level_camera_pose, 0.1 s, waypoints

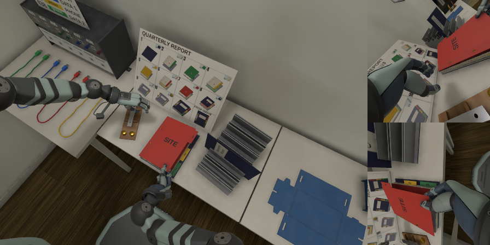R -84 781 171, 4 12 99, 36 92 -13, 0, tips 14 33 104, 20 44 106, 6 41 105, -9 36 47. L -187 743 397, 31 95 -1, -95 31 -1, 30, tips 12 -18 104, 20 -61 105, 5 -61 105, -9 -34 55. Base. Camera 841, -2 91 42, 100 2 0
R479695293504512599536592487000t500500500i500500500m500500500r500500500 L453686349531595499405531499030t500500500i500500500m500500500r500500500 B500500500

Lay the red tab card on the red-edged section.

R479696293506528596543586473000t500519492i498493497m498491495 L453686349531595499405531500030r500500501 B500501500
